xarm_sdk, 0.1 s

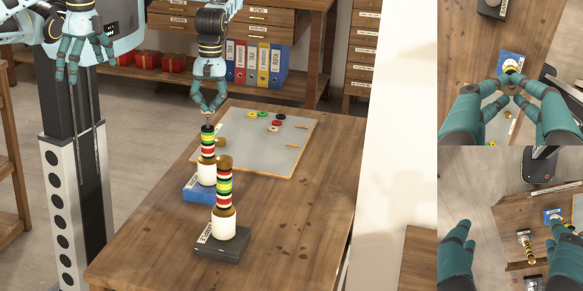R 344 -380 451, 0 0 -100, 0 100 0, 112, tips 19 -66 131, 19 66 131, -19 66 131, -19 -66 131. L 472 -76 274, 4 -11 -99, -90 -44 1, 0, tips 21 8 128, 19 -8 129, -19 -8 129, -19 13 131. Base. Camera 1265 -1345 953, -45 76 -47, 85 52 1
right.set_servo_cartesian([343.9, -380.5, 451.3, 179.9, -0.1, 180.0])
right.set_gripper_position(850)
right.move_thumb(18.6, -65.9, 131.1)
right.move_index(18.6, 65.8, 131.2)
right.move_middle(-18.6, 65.8, 131.2)
right.move_ring(-18.6, -65.7, 131.2)
left.set_servo_cartesian([471.9, -76.4, 273.5, 179.5, -6.6, -63.8])
left.set_gripper_position(0)
left.move_thumb(20.8, 8.0, 128.2)
left.move_index(18.6, -7.7, 129.0)
left.move_middle(-18.6, -7.9, 129.0)
left.move_ring(-18.6, 13.0, 131.1)
base.move(0.0, 0.0, 0.0)

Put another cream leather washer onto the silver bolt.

right.set_servo_cartesian([343.3, -378.6, 452.1, 180.0, -0.1, 180.0])
right.move_thumb(18.6, -65.8, 131.2)
right.move_index(18.6, 65.7, 131.2)
right.move_middle(-18.6, 65.7, 131.2)
left.set_servo_cartesian([471.5, -74.3, 263.9, 179.7, -6.9, -63.8])
left.move_thumb(18.8, 0.3, 124.4)
left.move_index(18.6, 8.9, 120.2)
left.move_middle(-18.6, 8.9, 120.0)
left.move_ring(-18.6, -10.0, 119.5)
base.move(0.1, -0.1, 0.0)
